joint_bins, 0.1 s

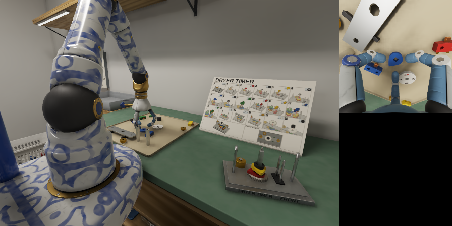R joints -34 27 -12 116 10 37 3, 432 168 28, 0 1 -100, 98 21 0, 46, tips 0 -31 132, 27 16 133, -27 15 132. Torso joints 522. Base. Camera -95 -360 320, 79 54 -29, 57 -82 0

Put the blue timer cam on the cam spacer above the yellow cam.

129 131 129 129 129 124 128 83 128 128 128 128 128 128 128 128 128 128 128 128 128
